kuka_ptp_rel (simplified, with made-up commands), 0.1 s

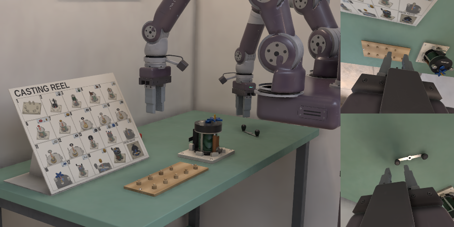R joints 19 32 36 89 2 24 100, 419 -311 925, -1 2 -100, -86 51 2, 38. L joints 12 15 30 100 -1 35 -12, 416 264 1037, 0 1 -100, -1 -100 -1, 32. Torso joints 797. Base. Camera -495 1488 1348, 56 -80 -21, -82 -58 1

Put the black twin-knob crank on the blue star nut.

R: PTP_REL {A1 0.15, A2 0.74, A3 0.18, A4 -0.42, A5 0.02, A6 -0.51, A7 -0.18}
